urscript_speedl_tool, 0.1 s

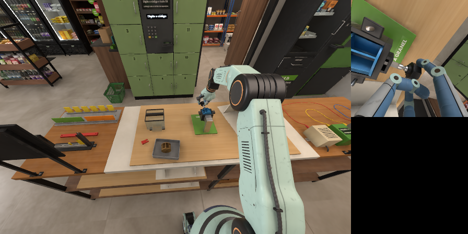R 204 565 640, -8 98 20, -7 -21 98, 39, tips 0 28 103, 25 11 153, -24 12 153. Base. Head -4 48. Camera 1559, 0 74 67, 100 0 0

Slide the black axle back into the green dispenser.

speedl(in_tool([0.005, -0.007, 0.001, 0.00, 0.00, 0.00]), a=5)
rq_move(211)
set_thumb([0.000, 0.000, 0.000])
set_index([0.000, 0.000, 0.000])
set_middle([0.000, 0.000, 0.000])
set_base([0.000, 0.000, 0.00])
set_head([0.00, 0.00])
